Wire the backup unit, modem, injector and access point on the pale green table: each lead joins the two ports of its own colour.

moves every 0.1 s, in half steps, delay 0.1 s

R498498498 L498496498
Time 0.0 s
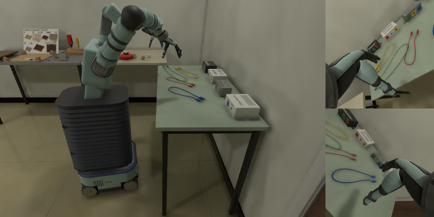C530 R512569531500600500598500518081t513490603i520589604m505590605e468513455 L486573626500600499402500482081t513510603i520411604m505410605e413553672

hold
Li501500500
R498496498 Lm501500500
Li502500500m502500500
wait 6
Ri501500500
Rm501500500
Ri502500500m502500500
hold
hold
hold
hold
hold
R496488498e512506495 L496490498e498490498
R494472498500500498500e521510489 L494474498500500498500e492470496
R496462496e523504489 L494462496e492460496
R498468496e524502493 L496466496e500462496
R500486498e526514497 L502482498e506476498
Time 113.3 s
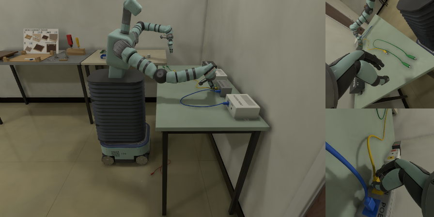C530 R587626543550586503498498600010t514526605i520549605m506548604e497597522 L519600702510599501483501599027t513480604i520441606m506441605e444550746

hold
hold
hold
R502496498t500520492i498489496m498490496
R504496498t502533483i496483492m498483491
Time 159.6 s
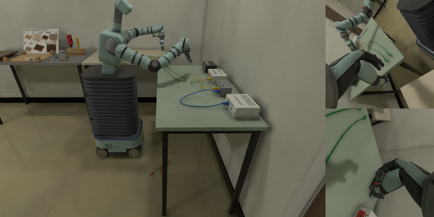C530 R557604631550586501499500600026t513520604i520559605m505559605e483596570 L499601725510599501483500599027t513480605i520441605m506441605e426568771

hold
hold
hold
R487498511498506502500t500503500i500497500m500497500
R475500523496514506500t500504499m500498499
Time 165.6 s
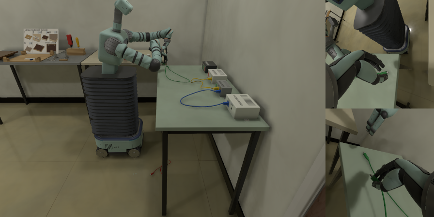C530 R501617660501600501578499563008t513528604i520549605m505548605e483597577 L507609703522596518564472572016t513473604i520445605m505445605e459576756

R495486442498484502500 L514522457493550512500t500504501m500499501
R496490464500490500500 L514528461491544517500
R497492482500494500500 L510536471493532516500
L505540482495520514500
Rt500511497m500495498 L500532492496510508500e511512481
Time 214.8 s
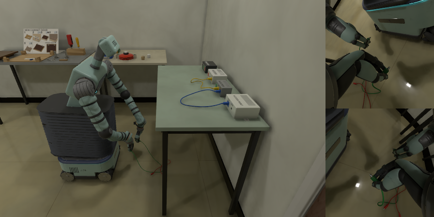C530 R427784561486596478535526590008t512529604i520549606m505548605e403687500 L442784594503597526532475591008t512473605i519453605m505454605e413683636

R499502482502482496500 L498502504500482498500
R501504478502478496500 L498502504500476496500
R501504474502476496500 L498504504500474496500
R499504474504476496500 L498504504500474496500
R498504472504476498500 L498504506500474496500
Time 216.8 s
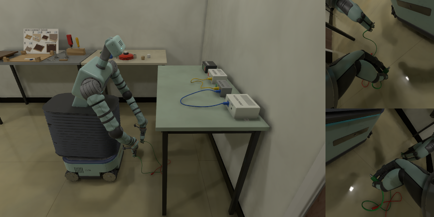C530 R440788549500598479500521598008t512529604i520550606m505548605e424682494 L453788596497596527492473596008t512473605i519453605m505454605e418685639

hold
hold
hold
L500498500
hold
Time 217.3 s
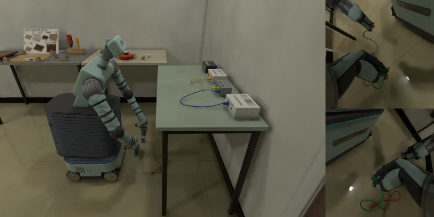C530 R441787549500598479500521598008t512529604i520550606m505548605e425682494 L454787596498596527492473596008t512473605i519453605m505454605e419685639

hold
hold
hold
R496494500 L500494504500502500500
L502494508500506500500
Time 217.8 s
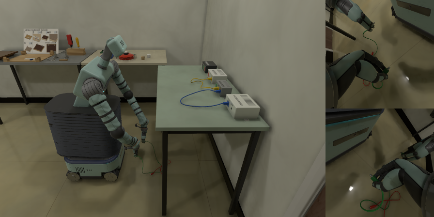C530 R441787549500598479500521598008t512529604i520550606m505548605e425682494 L454787596498596527492473596008t512473605i519453605m505454605e419685640

R494494498 L507492514500514500500
R492492498 L509490522500520500500
R490490499 L511490525500522500500
R488490499 L514490529500524500500
R486490499 L514488529500524500500
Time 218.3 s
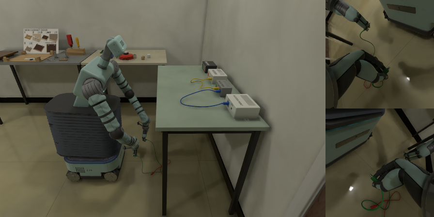C530 R439786549500598479500521598008t512529604i520550606m505548605e424682492 L457786602502596526508473596008t512473605i519453605m505454605e421683641

R486490499 L514488529500524500500
R486490499 L514488529500526500500
R486490499 L514488529500526500500
R486490497 L514488529500526500500
R486490499 L514490529500524500500
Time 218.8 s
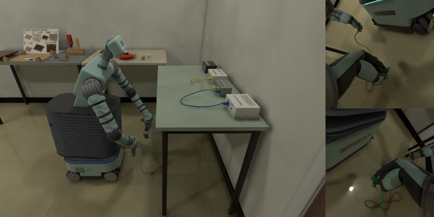C530 R436785548500598479500521598008t512529604i520550606m505548605e421683489 L461784610509597525531474591008t512473605i519453605m505454605e425681643

R490492499 L512490527500522500500
R492494498 L509490524500520500500
R494494498 L507492518500514500500
R496494500500498500500 L505494512500508500500
L502494504500504500500
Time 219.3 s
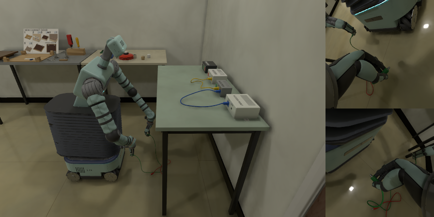C530 R434784548500598479500521598008t512529604i520550606m505548605e419683487 L464783616512597522547474585008t512473605i519453605m505454605e428680643

R498496500
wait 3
L496496502 B500500499
R500496502t500510497i499495498m500495498 B500501497
R500496502500498500500 L494496502500498500500 B500502496
L492496504 B500503494
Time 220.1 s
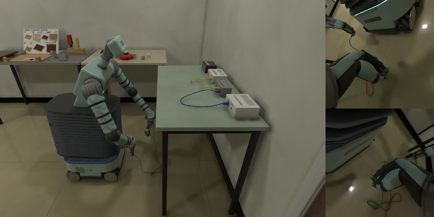C530 R433783548500598479500521598008t512529604i520549606m505548605e419683486 L465782616513597522548474584008t512473605i519453605m505454605e429679643

R498496502500496500500 L492494506500496500500 B501504492
R498496504500496500500 L490494509 B501504490
R500498504500496500500 L488496509500496500500 B501505489
R500498504500494500500 L488496509500494500500 B501506487
R502496504500494500500 L487496511500494500500 B501506485
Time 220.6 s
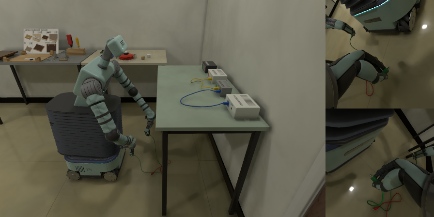C530 R433784548500598479500521598008t512529604i520549605m505549605e419683487 L464782617512597522548474584008t512473605i519453605m505454605e429680646

R502496504500494500500 L487496511500492500500 B501507484
R500496504500494500500 L485496511500492498500 B501508483
R500496506500492500500 L483496513500492498500 B501508482
R502496506500492500500 L483496513500492500500 B501508481
R502496506500492500500 L483496515500492500500 B501509480
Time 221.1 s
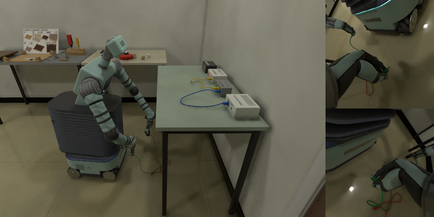C530 R433784548500598479499521598008t512529604i520549605m505549605e417682489 L464782617513597522547474584008t512473605i519453605m505454605e431680651

R500496506500492500500 L483496515500492500500 B501509479
R500496506500490500500 L481496515500492500500 B501509478
R502496506500490500500 L479496515500492500500 B502510477
R502496508500490498500 L479496515500490500500 B502511476
R502496508500490500500 L481498517500490500500 B501510476
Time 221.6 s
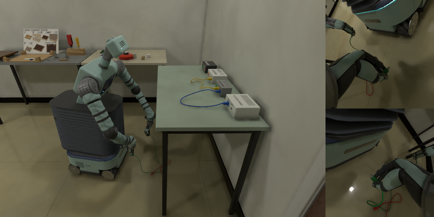C530 R433784548500598479499521598008t512529604i520549605m505549605e415681491 L464782616513597523548474584008t512473605i519453605m505454605e435679655

R502496508500490500500 L479496517500490500500 B501510477
R500496506500492500500 L479494515500490500500 B502511477
R500496506500492500500 L479496517500490500500i500504499 B502511476
R502496508500490500500 L481498515498490500500 B502510476
R502496508500490500500 L479496515500492500500e493496516 B501510477
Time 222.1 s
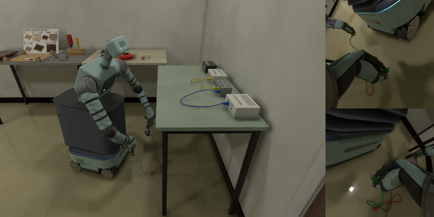C530 R433784548500598479499521598008t512529604i520549605m505549605e411681494 L464782617513597523547474584008t512473605i520453605m505454605e440678659

R502496506500490500500 L481496515500492500500 B501510477
R500496506500492500500m500494497 L481496515500492500500 B501509478
R500496506500492500500 L481496515500492500500 B502509479
R502496506500492498500 L483496513500492500500 B502509480
R502496506500492498500 L483498513500492500500 B501509481
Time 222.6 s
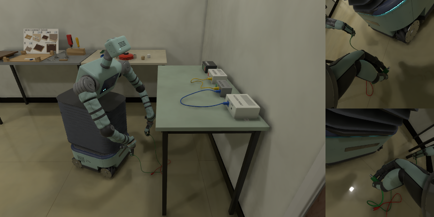C530 R433784548500598479499521598008t512528604i520549605m505548605e408680496 L464782616513597522548474584008t513473605i520453605m505454605e446677662

R500496506500492500500 L485496513500492500500 B501508482
R500494504500494500500 L485496513500492500500 B501507483
R500496504500494500500 L487498511500494500500 B501507484
R500496504500494500500 L488496509500494500500 B501506486
R500496504500496500500 L488496509500494500500 B501505487
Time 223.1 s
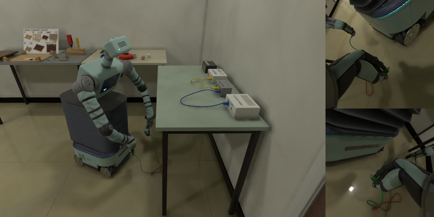C530 R434784548500598479499521598008t512528604i520549605m505548605e405680499 L464782617512597522548474584008t513473605i520453605m505454605e450676664

R500496504500496500500 L490496507 B500505489
R500496502500496500500 L492496506500498498500 B500504491
R498496502500496500500 L492496506500496498500 B501503492
L492496502 B501503494
B500502496
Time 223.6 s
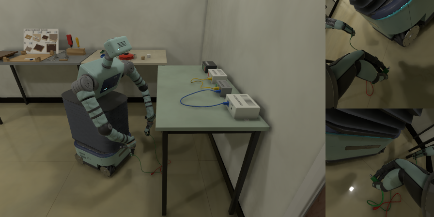C530 R433783548500598479499521598008t512528604i520549605m505548605e403680500 L464782617513597522547474584008t513473605i520453605m505454605e452676664

R500496502 L498496502
L498496502500500500500
Rt502511497i500496499
hold
hold
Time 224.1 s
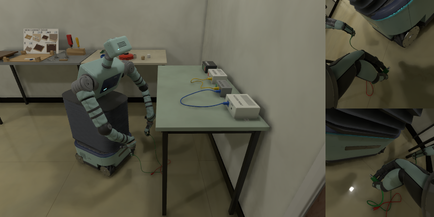C530 R433783548500598479500521598008t512528604i520549605m505548605e403680501 L464782617513597522548474584008t513473605i520453605m505454605e453676665

hold
L502496502500502500500
L508496504500504500500
L516496507502508498500
L523496511502510498500
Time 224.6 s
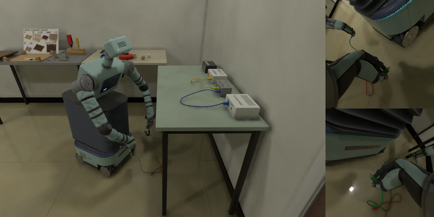C530 R433783548500598479500521598008t513529604i521549606m505548605e403680501 L465782617513597522549475583008t513473605i520453605m505454605e453676664

L527496515502512498500
L529498514504516498500
R500496502 L529498514504516498500
L529496514502514498500
L531496514502514498500
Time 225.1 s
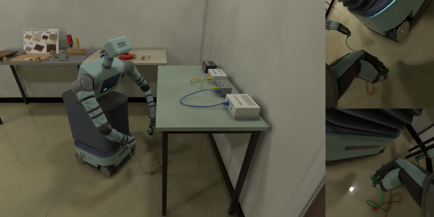C530 R434784548500598479500521598008t513529604i521549606m505548605e403680501 L472782621517596522559472576008t513473605i520453605m505454605e457675662

L529496514504514498500
L531496514504514498500
L531496514502516498500
L529496514502516496500i499505498
L531496514504514496500
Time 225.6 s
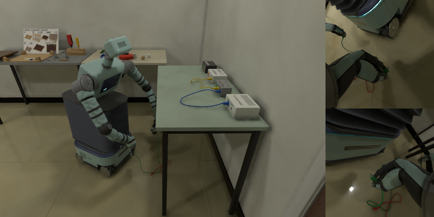C530 R434784548500598479500521598008t513529604i521549606m505548605e403680501 L481782625522595521569469566008t513473605i520453605m505454605e461674660

L529496514504514498500
L529496514502514498500
L529496510502512496500
L527494509504510496500
L528494504504508496500
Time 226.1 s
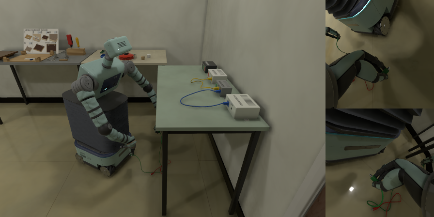C530 R434784548500598479500521598008t513529604i521549606m505548605e403680501 L490782629527594520576466556008t513474605i520453605m505454605e464674656

L530494500504508494500
R500496502 L530492498504508494500
L532492498504506494500
L532492500504506494500
L534492500504506492500
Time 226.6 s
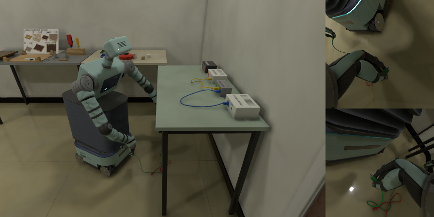C530 R434784548500598479500521598008t513529604i521549606m505548605e403680501 L499782629533592521578461549008t513474605i520453605m505454605e467674652

L534492500506506492500
L532492498506508494500
L530492498504508494500
L532492498502506494500
L530492500504506494500
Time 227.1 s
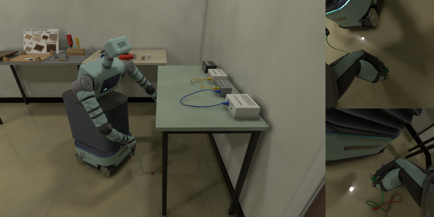C530 R434784548500598479500521598008t513529604i521549606m505548605e403680501 L509781629540589522578454542008t513474605i520453605m505454605e470674646

L526492499504506494500
L518492499502504494500
L510492499
L504494502
hold
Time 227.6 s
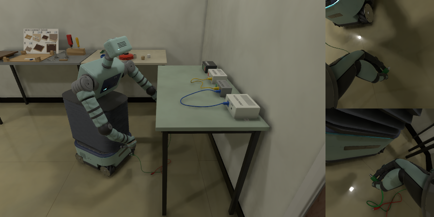C530 R434784548500598479500521598008t513529604i521549606m505548605e403680501 L515780629545587521578450538008t513474605i520453605m505454605e472674641

hold
hold
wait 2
L496494498
hold
hold
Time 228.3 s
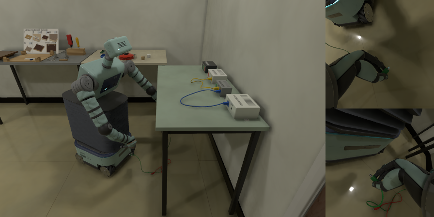C530 R434784548500598479500521598008t513529604i521549606m505548605e403680501 L516780629545587522578450538008t513474605i520453605m505454605e472674640

hold
L492494500
L484494501500498502500
R498496502 L472496500498496506500
R498496502500498498500 L462496498496494506500
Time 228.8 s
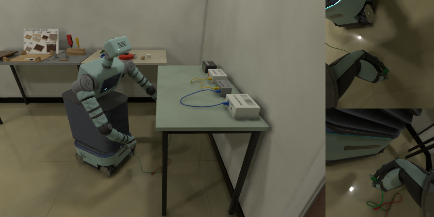C530 R434784548500598479500521598008t513529604i521549606m505548605e403680501 L513780629544587522578451539008t513474605i520453605m505454605e472674642

L456498500494492506500
L450498501494490508500
L450498501495490510500
L450500499495490510500
L450500499494490508500e489500519
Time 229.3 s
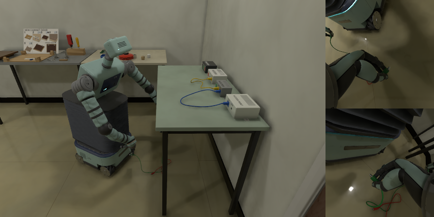C530 R434784549501598479499521598008t513529604i521549606m505548605e403681501 L500781629535591521578459547008t513474605i520453605m505454605e468674651

L452498499494490506500
L454498499496490506500
L456498494496488506500
L455496490496486506500
L455494486496486504500
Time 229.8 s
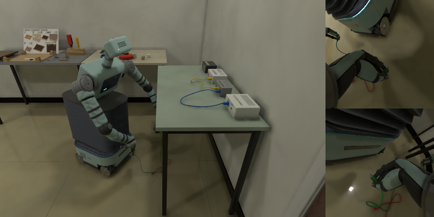C530 R434784549501598479499521598008t513529604i521549606m505548605e403680501 L487782628527594521575466557008t513474605i520453605m505454605e464674657

Ri498495498 L453496485498486502500
L451496485498484502500
L451496485496482504500
L451496485496484504500
L451496485496484502500
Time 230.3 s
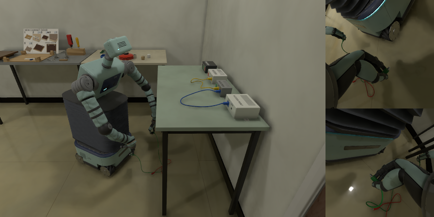C530 R434784549501598479499521598008t512529604i519549605m505548605e403680501 L474782624520595522566470569008t513474605i520453605m505454605e459674662

R500498500 L451496487496484502500
L455496486496486502500
L461496486498486502500
L471496492498490502500
L482496495498494500500
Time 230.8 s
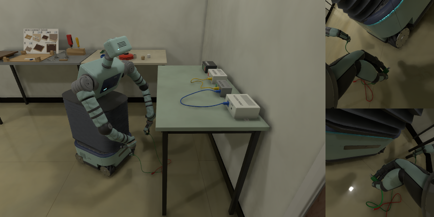C530 R434784548501598479499521598008t512529604i519549605m505548605e403681502 L462782620515596522556473578008t513474605i520453605m505454605e453675666

hold
hold
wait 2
Lt502487496
L500498500
Li498505497
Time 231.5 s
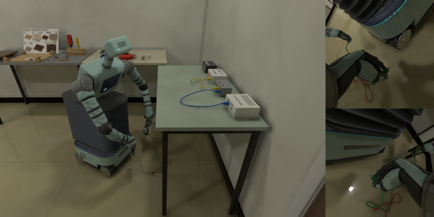C530 R434784549501598479499521598008t512529604i519549605m505548605e403681502 L461782620515597521555474579008t513474605i520453605m505454605e452675667

Rt500511496 L500498498
hold
hold
hold
L500496500
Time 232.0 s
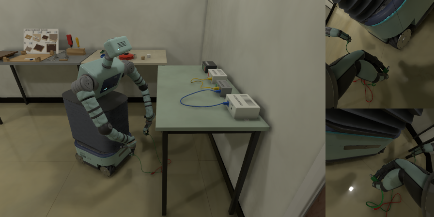C530 R434784549501598479499521598008t512529604i519549605m505548605e403681502 L461782620515597521555474579008t514474605i519453604m505455605e452675666

Lt499487496i500505499m500506497 B500500501
R498496500500502500500 L502496498500502500500 B500499503
R498496498 L504496496 B499498505
R498496496500502500500 L506496494500502500500 B499497507
R498494496500504500500 L508496494500504500500 B499496508
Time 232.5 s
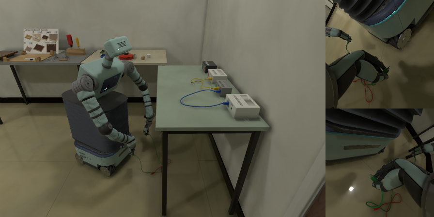C530 R434784549500598479499521598008t512529604i519549605m505548605e403681501 L461782620515597521555474579008t513474605i520453605m505454605e451675666

R498496496500504500500 L510496493500504500500 B499495510
R498496496500504498500 L512496491500504500500 B499495512
R500496494500506498500 L511496489500506500500 B498494513
R500496494500506500500 L511498489502506498500 B498494515
R498496494500506500500 L513496487502506498500 B498493516
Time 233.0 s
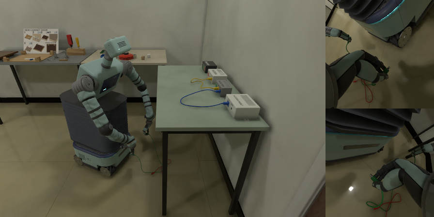C530 R434784548501598479499521598008t512529604i519549605m505548605e405680500 L461782620514597521556474579008t513474605i520453605m505454605e449676665

R498496494500508500500 L515496487500508500500 B498492517
R498496494500508500500 L517496485500508500500 B498492519
R500496494500508500500 L517496485500508500500 B498492520
R500496492500508500500 L517496485500508500500 B498491520
R498496492500508500500 L519496483500508500500 B498491521
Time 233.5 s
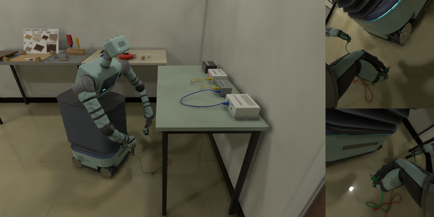C530 R434784549500598479499521598008t512529604i519549605m505548605e407680498 L461782620515597521556474579008t513474605i520453605m505454605e444677664

R498496492500508498500 L521496483500508500500 B498490522
R498496492500510498500 L521496483500510498500 B497490523
R498496492502510500500 L521496483500510498500 B497490523
R497496490500510500500 L521496483500510500500 B497490523
R497496490500510500500 L521496483500508500500 B498490524
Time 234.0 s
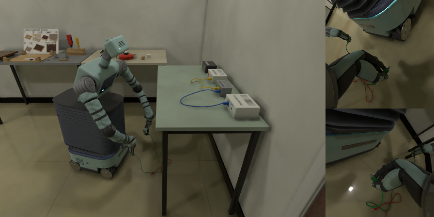C530 R434784549501598479499521598008t512529604i519549605m505548605e410680495 L461782620515597521556474579008t513474605i520453605m505454605e439678661

R498496492500508500500 L521496481500508500500 B498490524
R500496492500508500500 L521496481500510500500 B497489524
R500496492500510500500 L521496483500510500500 B497489523
R498496492500510500500t500511497i500496499 L521494483502510498500 B498490523
R498498492500508500500 L521496483502508498500 B498491523
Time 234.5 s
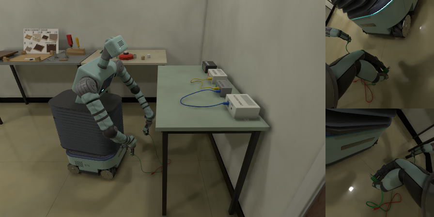C530 R434784548500598479499521598008t512529604i519549605m505548605e414681493 L461782619515597521556474579008t513474605i520453605m505454605e433679657

R498496492500508500500 L521498483500508500500 B497491522
R498494492500510498500 L517496483500508500500 B497491521
R498496492500508498500 L517494485500508500500 B498491520
R498498492500508500500 L517496485500508500500 B498491520
R500496494500508500500 L517496487500508500500 B498492519
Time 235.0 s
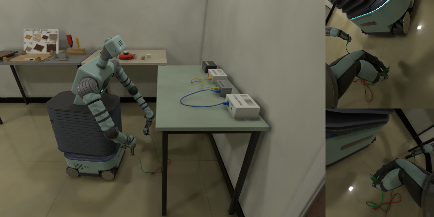C530 R434784549501598479499521598008t512529604i520549605m505549605e416681491 L461782620514597521555474579008t513474605i520453605m505454605e429679652

R500496494500506500500 L515496487500506500500 B498493517
R498496496500506500500 L513494487500506498500 B498493515
R498496496500506500500 L511496489500506498500 B499493514
R498496494500504500500 L512496491500506500500 B499494513
R498498494500504500500 L510496491 B499495512
